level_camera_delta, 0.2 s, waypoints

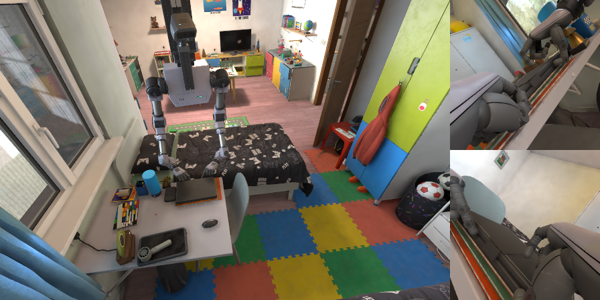R -354 1139 1096, 40 82 -41, 57 -58 -58, 28, tips 15 16 108, 24 76 109, 5 43 74, -11 40 67, -27 38 60. L -208 1175 1172, -29 84 -46, 45 54 71, 0, tips 32 -78 95, 26 -107 124, 5 -40 64, -11 -38 59, -27 -36 55. Base. Camera 1178, -3 61 79, 100 5 0

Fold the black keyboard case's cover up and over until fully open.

R501501498500500500499t500500500i500500500m500500500r500500500l500500500 L501501497500500500500t500500500i500497498m500500500r500501500l500500500 B500500500
